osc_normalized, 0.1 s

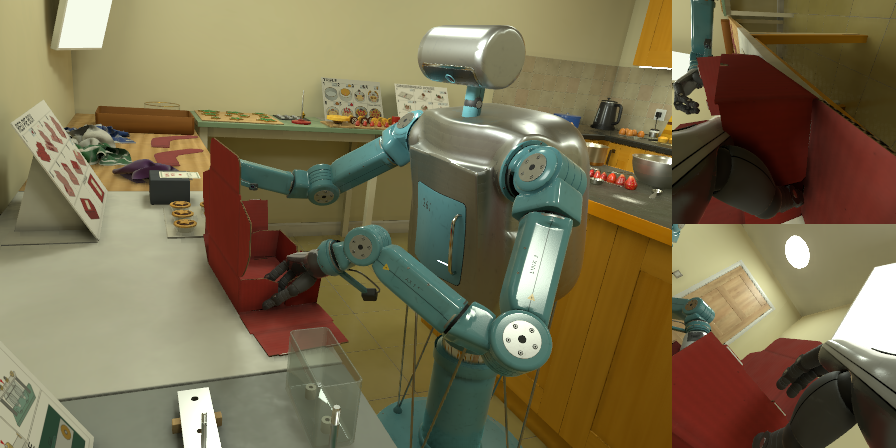R 605 -190 125, 24 79 -56, 4 57 82, 53, tips 15 13 125, 21 80 126, 4 82 125. L 566 101 18, 75 6 -66, -9 100 0, 0, tips 14 -35 125, 21 -47 124, 5 -49 123. Base. Camera 784 923 458, -36 -88 -31, -93 35 10

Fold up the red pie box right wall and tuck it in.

[0.002, -0.015, -0.005, 0.000, 0.000, 0.000, 0.12, -0.006, -0.091, 0.012, 0.006, 0.035, 0.006, 0.000, 0.000, 0.000, 0.000, 0.000, 0.000, 0.000, 0.000, 0.000, 1.00, 0.000, 0.000, 0.000, 0.000, 0.000, 0.000, 0.000, 0.000, 0.000, 0.000, 0.000, 0.000]
